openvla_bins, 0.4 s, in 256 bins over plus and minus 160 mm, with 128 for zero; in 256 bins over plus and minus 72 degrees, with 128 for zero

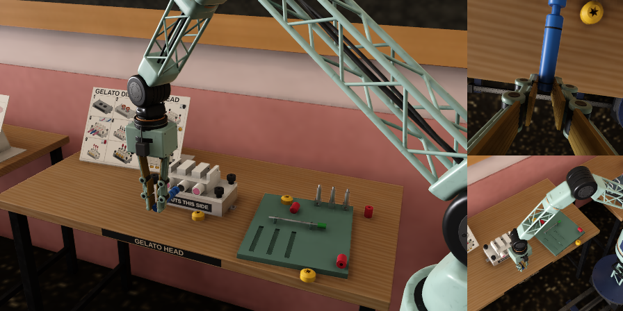R -226 136 1322, -1 92 39, 93 15 -33, 22. Base. Camera 765, 2 -92 -40

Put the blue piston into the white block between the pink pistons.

131 128 137 128 128 128 18 128 128 128
